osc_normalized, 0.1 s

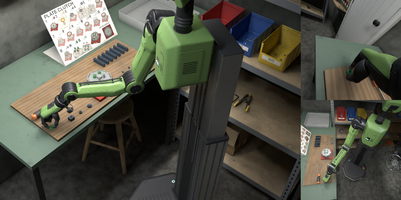R 563 -216 884, 0 0 -100, 99 -17 0, 6, tips 15 32 125, 15 63 126, 7 43 74, -10 40 66. Base. Camera 561 1164 2317, -24 -69 -69, -96 29 4

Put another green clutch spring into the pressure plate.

[0.000, 0.000, 0.000, 0.000, 0.000, 0.000, 0.99, 0.000, -0.007, 0.000, 0.000, 0.000, 0.000, 0.000, 0.000, 0.000, 0.000, 0.000, 0.000, 0.000, 0.000, 0.000]
